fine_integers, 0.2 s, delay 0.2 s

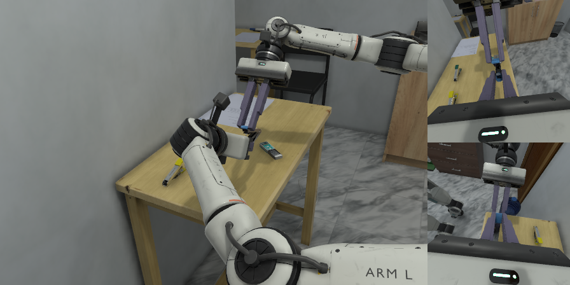R 570 -171 965, 0 71 -70, 100 1 0, 18. L 569 -154 915, 0 -87 -50, -100 0 0, 18. Camera 247 520 1343, 45 -75 -49, -87 -49 -5
57003,-17106,96503,-17495,-17608,-7333,1778,56939,-15443,91517,15839,-15853,9186,1781

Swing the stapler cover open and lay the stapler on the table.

56945,-17797,99893,-15577,-15696,-9355,49,56953,-14577,92188,14961,-14982,9980,0
